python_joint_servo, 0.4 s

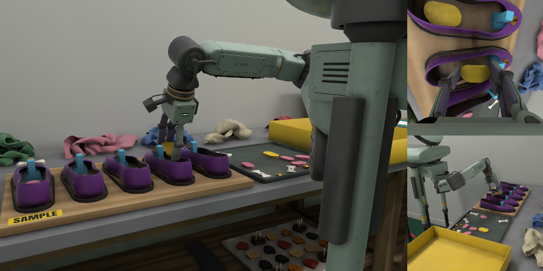R joints 42 109 -70 129 -86 93 0, 621 161 930, 40 0 -92, 92 1 40, 60. Torso joints 572. Base. Camera -140 474 1131, 86 -46 -21, -47 -88 1
arm.servo_j([0.729, 1.909, -1.215, 2.248, -1.501, 1.623, -0.007])
arm.gripper.move(0.060)
torso.move(0.572)
base.move(0.000, 0.000, 0.000)

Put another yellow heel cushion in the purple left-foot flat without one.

arm.servo_j([0.738, 1.883, -1.266, 2.297, -1.561, 1.587, 0.004])
arm.gripper.move(0.059)
